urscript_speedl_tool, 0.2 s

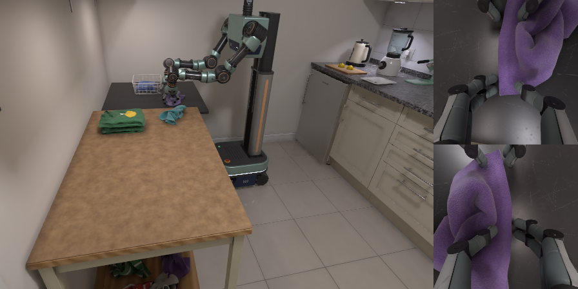R -329 650 1800, -1 94 -35, -98 -8 -19, 27, tips 0 -23 145, 12 22 146, -12 22 147. L -294 650 1678, -17 94 30, 95 8 29, 28, tips 0 23 145, 12 -22 147, -12 -22 147. Base. Camera 632, 3 50 87, 100 -5 0

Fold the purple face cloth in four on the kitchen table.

speedl(in_tool([0.001, -0.001, 0.004, 0.00, 0.00, 0.00]), a=5) # right
rq_move(197) # right
set_thumb([0.000, -0.005, 0.004]) # right
set_index([0.000, 0.000, 0.000]) # right
set_middle([0.000, 0.000, 0.000]) # right
speedl(in_tool([0.001, 0.000, 0.013, 0.00, 0.00, 0.00]), a=5) # left
rq_move(199) # left
set_thumb([0.000, 0.000, 0.000]) # left
set_index([0.000, 0.000, 0.000]) # left
set_middle([0.000, 0.000, 0.000]) # left
set_base([0.000, 0.000, 0.00])
